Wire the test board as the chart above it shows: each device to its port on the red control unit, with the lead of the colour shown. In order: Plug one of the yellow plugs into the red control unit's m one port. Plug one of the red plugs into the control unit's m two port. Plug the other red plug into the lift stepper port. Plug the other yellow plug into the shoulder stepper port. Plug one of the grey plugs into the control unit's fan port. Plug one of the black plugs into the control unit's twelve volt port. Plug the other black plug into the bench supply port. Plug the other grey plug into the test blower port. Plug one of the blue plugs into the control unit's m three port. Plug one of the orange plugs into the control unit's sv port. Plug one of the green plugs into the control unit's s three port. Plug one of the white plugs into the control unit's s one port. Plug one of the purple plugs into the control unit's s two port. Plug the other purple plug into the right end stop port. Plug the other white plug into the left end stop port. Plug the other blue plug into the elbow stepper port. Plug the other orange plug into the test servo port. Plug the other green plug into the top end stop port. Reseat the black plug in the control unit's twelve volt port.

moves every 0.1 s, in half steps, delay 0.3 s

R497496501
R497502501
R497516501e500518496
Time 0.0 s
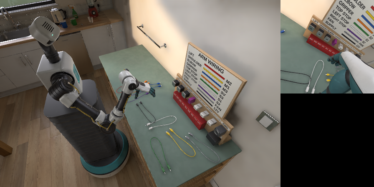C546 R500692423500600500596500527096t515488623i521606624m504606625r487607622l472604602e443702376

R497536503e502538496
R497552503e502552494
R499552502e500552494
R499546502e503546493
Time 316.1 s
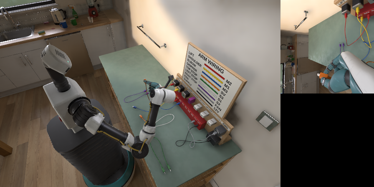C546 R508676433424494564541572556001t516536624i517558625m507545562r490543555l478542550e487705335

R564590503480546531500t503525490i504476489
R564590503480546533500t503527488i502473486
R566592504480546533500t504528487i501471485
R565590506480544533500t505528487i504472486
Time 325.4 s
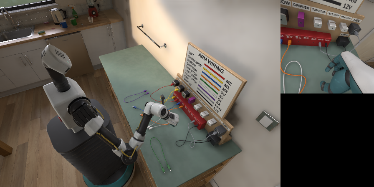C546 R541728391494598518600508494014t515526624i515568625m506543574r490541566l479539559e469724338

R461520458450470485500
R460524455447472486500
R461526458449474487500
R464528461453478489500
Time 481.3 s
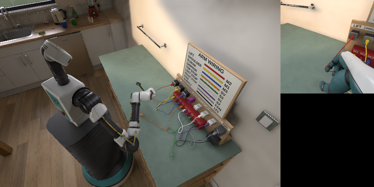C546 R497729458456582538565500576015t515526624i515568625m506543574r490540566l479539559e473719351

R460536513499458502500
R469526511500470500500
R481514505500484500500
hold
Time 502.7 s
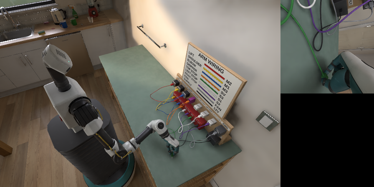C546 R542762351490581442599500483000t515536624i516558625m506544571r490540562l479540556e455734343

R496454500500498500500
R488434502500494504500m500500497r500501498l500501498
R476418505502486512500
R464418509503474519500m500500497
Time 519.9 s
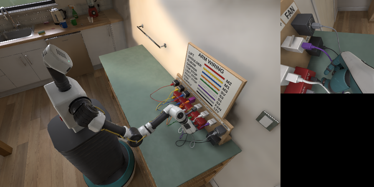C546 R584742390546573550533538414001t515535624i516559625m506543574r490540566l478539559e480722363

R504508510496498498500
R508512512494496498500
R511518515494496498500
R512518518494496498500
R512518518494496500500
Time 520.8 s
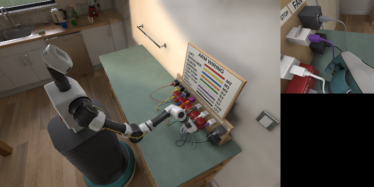C546 R589749394545576546537531413012t515527624i515566625m507543574r490540566l478539559e481720371

R511514509494500498500
R506510507496500498500
R504504506
Rt500500501
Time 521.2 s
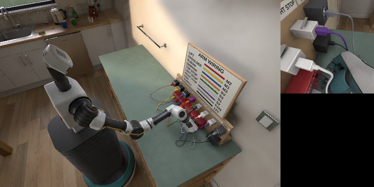C546 R591752396547577544538527412012t515527624i515566625m507543574r490540566l478539559e482718376

R498496499498500499500
R496496498
hold
hold
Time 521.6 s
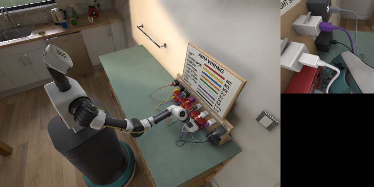C546 R593754397547577543538526411012t515527625i515566625m507543574r490540566l478539559e482717377

hold
R497496503t500507499i501496500
R496498505503500499500
Ri500495500
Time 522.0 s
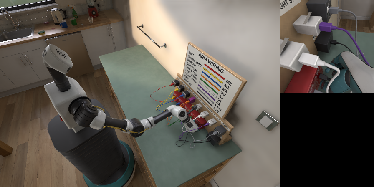C546 R593754397547577542538525411012t515527625i515566625m507543574r490540566l478539559e482717377

Rt500504500i500495500
Rt500499500i500495500
Ri501495500
Rt500506498i501493498
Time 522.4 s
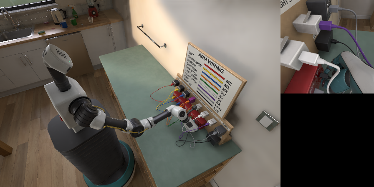C546 R592754398547577543538526411003t515534624i515561626m507543574r490540566l478539559e482718377

Rt502519494i503483493m500500497r500500498l501500498
Rt503530488i505473487r500500497
Rt504531486i506472485m500500497l501500497
Rm500500497r500500497
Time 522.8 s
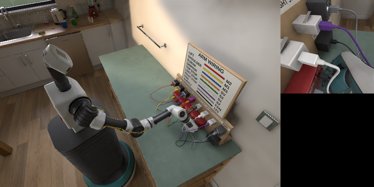C546 R593754397547577543538526411001t515534624i516557625m507543573r490540565l479539558e482718377

Rm500500497r500500497l501500498
Rm500500497r500500497l500500498
R496494498m500500497r500500497l500500498
hold
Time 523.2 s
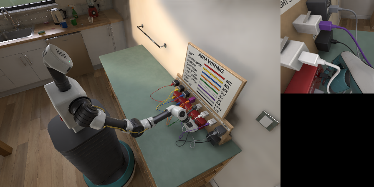C546 R593754398547577543538526411000t515536624i516557625m507544570r490540562l479539556e482718377

R494494498t504530487i506471486m500500497r500501497l500501498
R493494497
R493494497497500501500m500500497l500501498
R494494498
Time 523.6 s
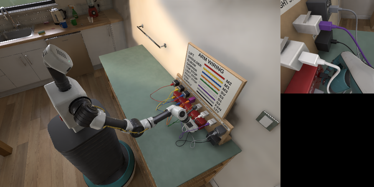C546 R592754398547577543538526412000t516536624i516558625m507544566r490540558l479540553e482718377

Rt503531486i506470485m500501498r499501499l500501499
hold
hold
R493496495501502498500r500501499l500501499
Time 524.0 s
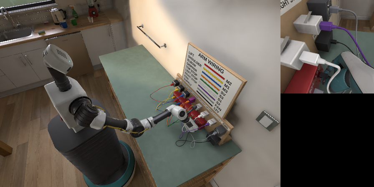C546 R592754398547577543538526411000t516537624i516558626m507545563r490541557l478541552e482718377

R490496493
hold
hold
hold
R490494492499500502500
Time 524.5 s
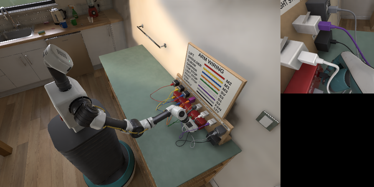C546 R592754397548577543538526411000t516537624i516558626m507545563r490542556l478542551e481719376

hold
R490496492
hold
hold
hold
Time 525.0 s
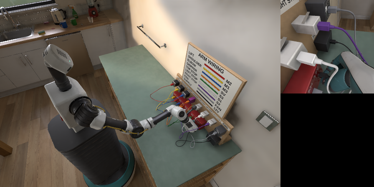C546 R592754397547577543538526411000t516537624i516558626m507545563r490542556l478542551e481719376

hold
hold
hold
hold
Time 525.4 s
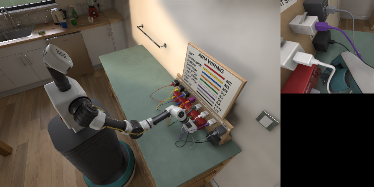C546 R591754396547577543538526411000t514537624i516559626m507545563r490542556l478542551e481719375

hold
R497494501
hold
hold
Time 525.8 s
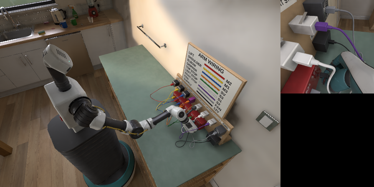C546 R591754396547577543538526411000t514537624i516559626m507545563r490542556l478542551e481719375

R494496500
R489496500
R486496496
R484494496502498501500
R486494496
R488496497
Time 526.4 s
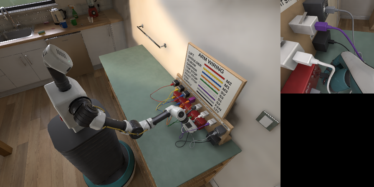C546 R590754396547577543538526411000t514537624i516559626m507545563r490542556l478542551e480720375

hold
hold
hold
hold
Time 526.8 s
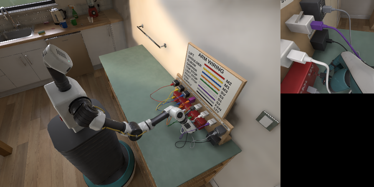C546 R588754396546577544539527412000t514537624i516559626m507545563r490542556l478542551e479722373

hold
R498494499
hold
R496496498
R496496498
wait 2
R498496504495506496500
R500498506490512492500
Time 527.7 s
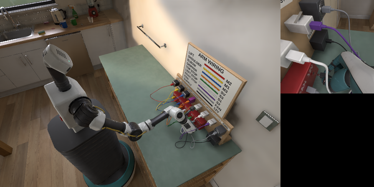C546 R588754395546577544539527412000t514537624i516559626m507545563r490542556l478542551e479722372

R500498511487518490500
R499498513484522487500
R501498513487518490500
R504498510492510492500
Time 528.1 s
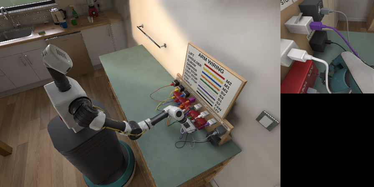C546 R589754396554577533531518407000t514537624i516559626m507545563r490542556l478542551e478721377

R508496508497504497500
R507496505
R506494502
R503494503
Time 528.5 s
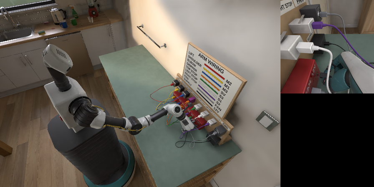C546 R590754398559577526526512404000t514537624i516559626m507545563r490542556l478542551e479719383

hold
hold
Ri506468484r500501500
hold
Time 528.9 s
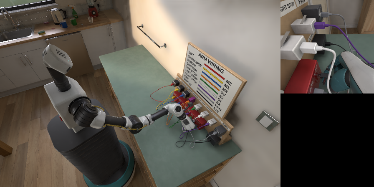C546 R591754398559577525525512404000t513538624i516559626m507545563r490542556l478542551e480718384

hold
R503496503
R508496508
R510494508
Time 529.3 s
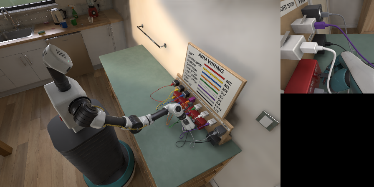C546 R591754398559577525525512404000t513538624i516559626m507545563r490543556l478542551e480718384

R509494510
R511494511501500498500
R512496514
R512496514
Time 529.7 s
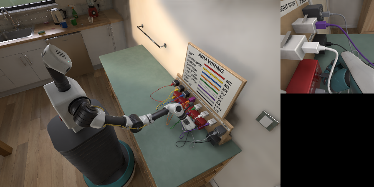C546 R592754398559577525525512404000t512539623i516560626m507545563r490543556l478542551e481716385

R512496514
hold
hold
hold
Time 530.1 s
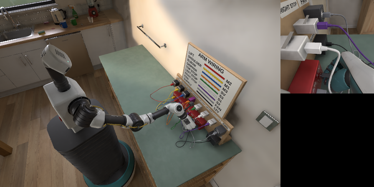C546 R593754398559577524524512404000t509539623i516560626m507545563r490543556l478542551e482714386

R510496513
R512496514501500498500
R511496515
R511496515
hold
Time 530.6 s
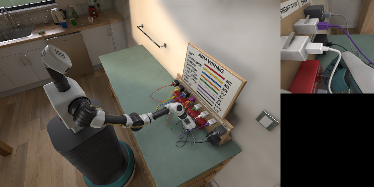C546 R593754399559577524523512403000t509540623i516560626m507545563r490543556l478542551e483714387

hold
hold
R504498510t509524489i506470485l501499501
R501498509t508510496i503484493m500499504r500499502
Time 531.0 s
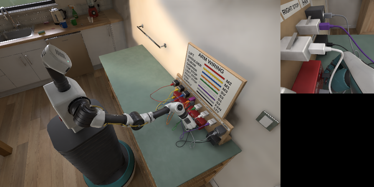C546 R594754399559577523523512403000t509540623i516560626m507545563r490543556l478542551e483713387

R499498508t506494501i500500498m500497506r500498507l501497505
R497498507t506488502i500506500m500499506r500498505l501498508
Rt505487502i499506500r500499504
Rt503488501i499505500m500500502r500500502l500500504
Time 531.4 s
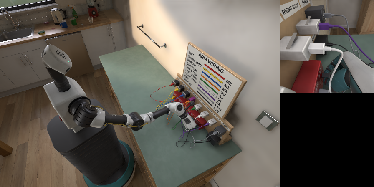C546 R593754399559577524524512404000t511538623i516561626m507543567r490541558l479541552e483714387

Rt504489501i500502499m499500502r500500502
Rt505491501i500500499m499500502r500500502
Rt504492501i500499500m500500502r500500502
Rm500500502r500500502
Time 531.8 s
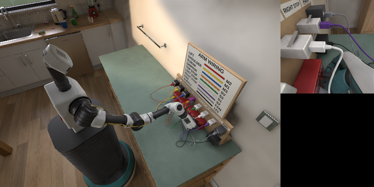C546 R593754400559577524524512404011t513529624i515567625m507543571r490541563l479539559e482714387

Rt505493502m500500502
hold
Rt503498501i500498500
R497494501499492502500t502504499i501493498
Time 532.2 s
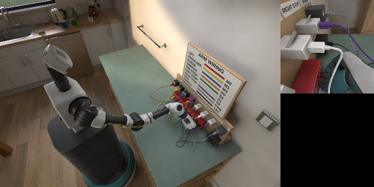C546 R593754399559577524524512404013t514527624i515567625m506543573r490540566l479539559e482714386

R499494497498486504500t502514497i502485496m500500498r500500497l500500498
R499496493498482504500t502521494i503479493m500500497
R497494492497482501500m500500497r500500497l501500497
R493494495497486501500t499492502i499505501m500500502r500500502l500500502
R493494495497490501500t499491502i499507502m500500502r500500502l500500502
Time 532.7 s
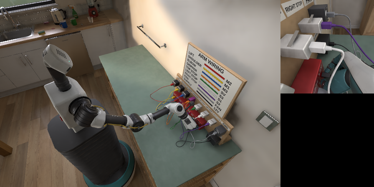C546 R593754399555578528532512406000t516536622i516560624m506543572r490541563l479539558e482716384

R495494496499494502500t499490502i499507502m500500502
Rt499495501i499503501m500501502r500500502
R498496499t500500501i500499500
Rt500502500
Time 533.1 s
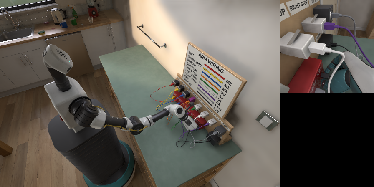C546 R593754398552579532539511409010t515528624i515565626m506543573r490540565l479539559e481718381

hold
hold
hold
hold
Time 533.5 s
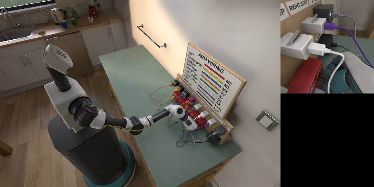C546 R593754398552579532539511409010t515529625i515565626m506544574r490540566l479539559e481718381

hold
R496496498t500506500i500494500
R495496496
R496496494498498499500t500506500i501493500
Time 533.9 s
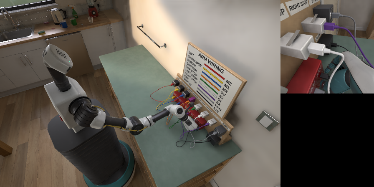C546 R593754398552579532539511409010t515529625i515565626m506544574r490540566l479539559e481718381

R497496497i501493500
R498496499500500500500t500501499i501493499
Rt500510497i501491497m500500499r500500499
Rt502523492i504480491m500500497r500500497l500500498
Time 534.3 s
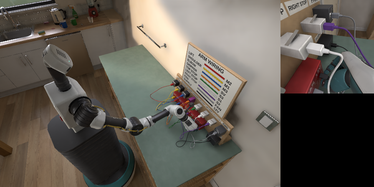C546 R593754397552579532540510409003t515533625i516558626m506544575r490540566l479539559e481718380

Rt504534486i506471485
Rt504535485i505469484m500500497r500500497l501500497
Rm500500497r500500497
Rm500500497l501501498
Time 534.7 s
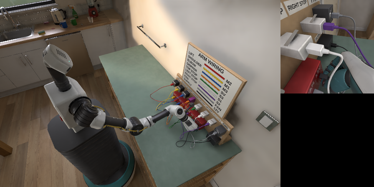C546 R593754397552579532539511409000t515535625i519556626m506544572r490540564l478539558e481718380

Rm500500497r500500497l501501498
R494498500m500500497r500500497l500500498
R493498497m500500497l500500498
Ri506468483m500500497r500501497l500500498
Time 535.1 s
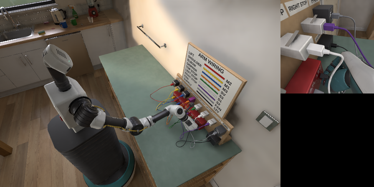C546 R593754397552579532539511409000t513535625i516556626m506544568r491540561l479540555e481718380

hold
Rm500500497l500501498
Rm500501498r499501499
hold
hold
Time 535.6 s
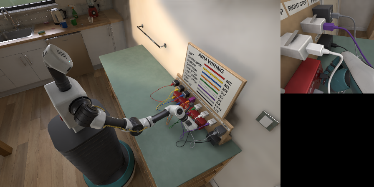C546 R593754397552579532540511409000t514535625i517556626m507544564r491541557l479541552e481719380

R496496500m500500499r500501499l500501499
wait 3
Rt504532485i505469484
R494496498t503521492i503480491m500499503r500499502l500499501
Rt502504497i500498497m500499507r500499504l501498506
Rt501494499i499507499m500498509r500499506l501497507
Rt501494500i499509500m500500508r500499505l501498507
Rt500494500i499509500
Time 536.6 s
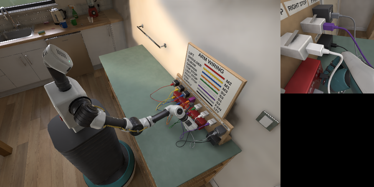C546 R593754397552579532540511409001t514535625i516557626m507544564r490542557l478541551e481718380

Rt500497500i499504500r500500502
Rt500499500i499500500m499500501r500500502l500500501
R497496501t500501500i500499500r500500502
Rr500500502
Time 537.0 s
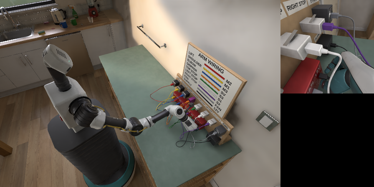C546 R592754397552579532539511409011t515528624i515566625m507544573r490541563l479539559e480719380

Ri500499500m500500501
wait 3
R494492498504500502500
R492488494507500503500
R489482489515500506500
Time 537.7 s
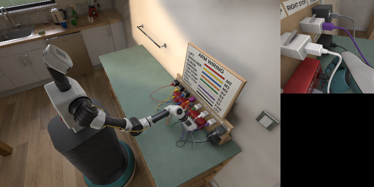C546 R592754397552579532539511409010t515529624i515565625m506543574r490541566l479539560e480719380

R486476487521500511500
R481470483523500512500
R479468483520502509500
R478464480517502505500
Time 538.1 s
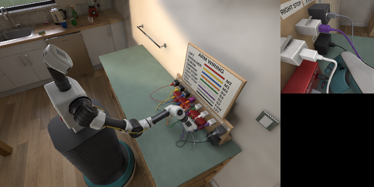C546 R590751395548578541538524411010t515529624i515565625m506543574r490541566l479539560e480720375

R476462479512504503500
R475460477510504502500
R474456474508504501500
R473452476506504502500
